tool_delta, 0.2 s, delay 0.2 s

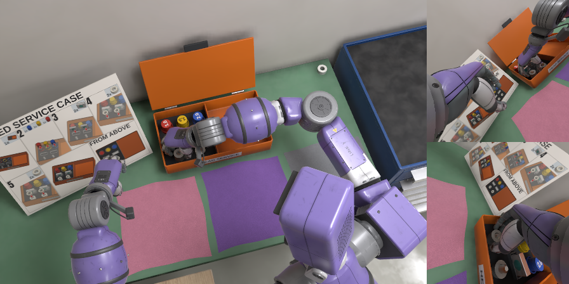R -137 1247 529, 0 100 0, -93 0 35, 34, tips 15 22 125, 24 71 125, 7 72 125, -10 40 65. L -273 1097 391, 0 98 17, -1 17 -98, 37, tips 15 -20 124, 21 -73 126, 4 -73 125, -12 -73 121. Base. Camera 1300, -2 91 41, 100 3 0

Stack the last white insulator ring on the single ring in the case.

R500499490500500500501t500500500i500500500m500500500r500500501 L500500500500500500499t500500500 B500500500
